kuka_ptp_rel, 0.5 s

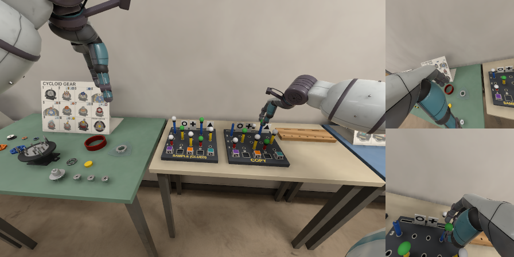R joints -37 81 68 107 58 -63 70, 619 -700 948, 17 13 -98, 65 -76 1, 20, tips 22 38 153, 35 80 154, 8 77 154. L joints 118 19 -54 105 55 -115 65, 716 -41 1208, 0 0 -100, -100 0 0, 119, tips 22 14 152, 30 -130 154, 6 -130 154. Torso joints 383. Base. Camera 229 -44 1352, 71 -42 -56, -50 -86 0

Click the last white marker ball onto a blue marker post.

R: PTP_REL {A1 1.11, A2 0.01, A3 0.94, A4 0.06, A5 0.89, A6 -1.76, A7 -1.05}
R: GRIP(29.5)
R: SET_thumb({thumb_x -0.6, thumb_y -2.3, thumb_z 0.0})
R: SET_index({index_x -1.2, index_y 0.2, index_z 0.5})
R: SET_middle({middle_x 1.0, middle_y 2.4, middle_z 0.9})
L: PTP_REL {A1 -0.02, A2 0.05, A3 0.03, A4 0.07, A5 0.02, A6 -0.01, A7 0.02}
